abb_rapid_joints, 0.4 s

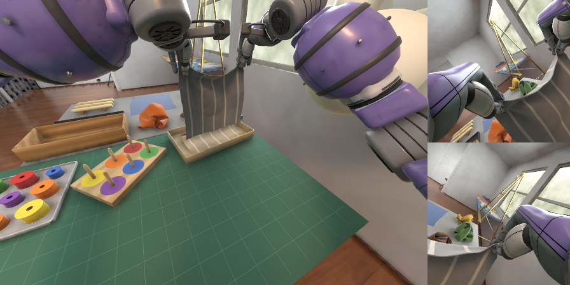R joints 123 26 -51 83 -140 68 -146, 742 -88 288, 52 11 -85, 83 18 53, 0, tips 15 42 124, 22 50 126, 4 46 125, -12 47 122. L joints 145 32 -81 107 41 -90 77, 639 75 287, 53 6 -84, -84 -10 -54, 0, tips 14 -40 124, 22 -48 125, 4 -48 126, -12 -47 122. Torso joints 246. Base. Head 0 37. Camera 219 0 362, 80 0 -60, 0 -100 0
T_ROB_R: MoveAbsJ [122.9,26.1,-50.8,82.6,-140.4,68.3,-146.3], vmax, fine, tool0;
T_ROB_R: g_MoveTo 0.0;
T_ROB_R: Set_thumb [15.2,42.3,124.3];
T_ROB_R: Set_index [21.8,50.4,125.7];
T_ROB_R: Set_middle [4.4,46.5,125.3];
T_ROB_R: Set_ring [-12.1,47.1,121.8];
T_ROB_L: MoveAbsJ [144.7,32.2,-81.0,107.2,41.0,-90.2,76.7], vmax, fine, tool0;
T_ROB_L: g_MoveTo 0.0;
T_ROB_L: Set_thumb [13.8,-40.2,124.3];
T_ROB_L: Set_index [21.7,-47.6,124.7];
T_ROB_L: Set_middle [4.3,-48.1,126.1];
T_ROB_L: Set_ring [-12.5,-46.7,121.9];
Set_torso [246.3];
Set_base [0.0,0.0,0.0];
Set_head [0.0,37.2];

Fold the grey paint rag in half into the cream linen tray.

T_ROB_R: MoveAbsJ [121.9,29.4,-49.9,84.5,-134.3,69.8,-150.1], vmax, fine, tool0;
T_ROB_R: Set_thumb [19.7,77.0,104.6];
T_ROB_R: Set_index [18.2,27.4,114.7];
T_ROB_R: Set_middle [5.1,36.4,119.1];
T_ROB_R: Set_ring [-12.1,47.9,121.8];
T_ROB_L: MoveAbsJ [144.7,27.5,-80.7,105.9,44.0,-96.9,79.8], vmax, fine, tool0;
T_ROB_L: g_MoveTo 0.5;
T_ROB_L: Set_thumb [19.8,-76.2,104.6];
T_ROB_L: Set_index [17.9,-26.6,113.1];
T_ROB_L: Set_middle [5.7,-35.3,118.4];
T_ROB_L: Set_ring [-12.5,-47.4,121.9];
Set_base [-0.2,0.1,0.0];
Set_head [0.1,37.2];
